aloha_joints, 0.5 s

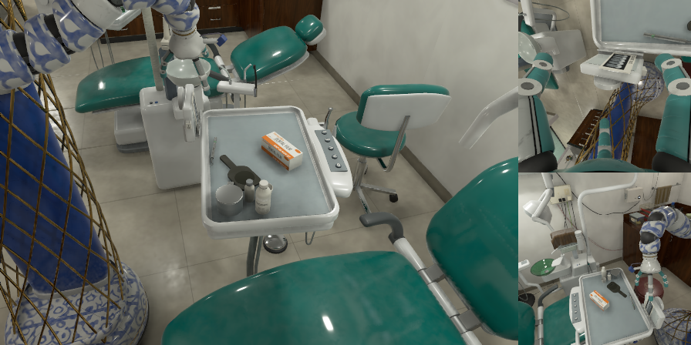R joints -62 25 -18 12 13 -39 144, 28 612 215, -36 8 -93, 70 -63 -33, 142, tips 0 -80 147, 68 39 147, -68 39 147. Torso joints 757. Camera 1016 514 717, -71 22 -67, 28 96 2
[-1.080, 0.434, -0.316, 0.213, 0.228, -0.687, 2.508, 1.00, 0.000, -0.080, 0.147, 0.068, 0.039, 0.147, -0.068, 0.039, 0.147, 0.757]

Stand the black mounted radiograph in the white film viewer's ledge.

[-0.934, 0.373, -0.595, 0.269, -0.509, -0.667, 2.443, 1.00, 0.000, -0.082, 0.146, 0.071, 0.041, 0.146, -0.071, 0.041, 0.146, 0.757]
